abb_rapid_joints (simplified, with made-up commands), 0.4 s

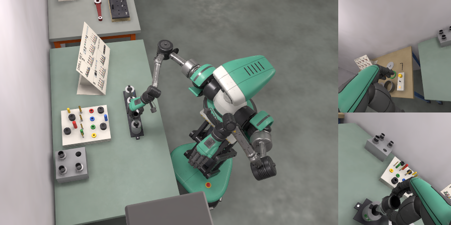R joints 90 91 -83 134 -123 82 -105, 409 -350 196, -1 0 -100, 87 -50 0, 24, tips 15 26 124, 24 66 126, 6 64 125, -10 43 56, -22 42 51. L joints 119 37 -57 92 81 -115 50, 438 153 539, 0 0 -100, -100 0 0, 96, tips 15 12 123, 21 -106 124, 4 -106 125, -13 -107 122, -28 -104 102. Torso joints 314. Base. Camera 1004 432 1834, -39 -35 -85, -75 66 8
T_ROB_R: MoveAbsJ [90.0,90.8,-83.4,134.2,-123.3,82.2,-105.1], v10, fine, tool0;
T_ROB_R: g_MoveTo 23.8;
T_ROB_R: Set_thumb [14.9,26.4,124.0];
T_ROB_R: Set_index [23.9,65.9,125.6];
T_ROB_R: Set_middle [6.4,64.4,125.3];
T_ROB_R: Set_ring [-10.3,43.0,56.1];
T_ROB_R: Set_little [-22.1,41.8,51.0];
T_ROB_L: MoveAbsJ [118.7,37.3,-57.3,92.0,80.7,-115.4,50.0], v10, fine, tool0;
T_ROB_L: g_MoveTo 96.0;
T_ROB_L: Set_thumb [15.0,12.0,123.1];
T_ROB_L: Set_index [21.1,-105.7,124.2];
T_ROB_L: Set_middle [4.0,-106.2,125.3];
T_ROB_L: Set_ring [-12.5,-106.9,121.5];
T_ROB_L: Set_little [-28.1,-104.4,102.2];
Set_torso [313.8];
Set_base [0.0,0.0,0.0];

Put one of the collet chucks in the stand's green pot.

T_ROB_R: MoveAbsJ [86.6,91.1,-85.6,134.3,-127.5,78.8,-102.9], v80, fine, tool0;
T_ROB_R: g_MoveTo 8.7;
T_ROB_R: Set_thumb [17.1,45.1,118.8];
T_ROB_R: Set_index [22.0,54.0,121.9];
T_ROB_R: Set_middle [6.3,57.0,122.7];
T_ROB_R: Set_ring [-10.7,42.5,55.8];
T_ROB_R: Set_little [-21.6,41.8,50.9];
Set_base [-0.1,0.0,0.0];
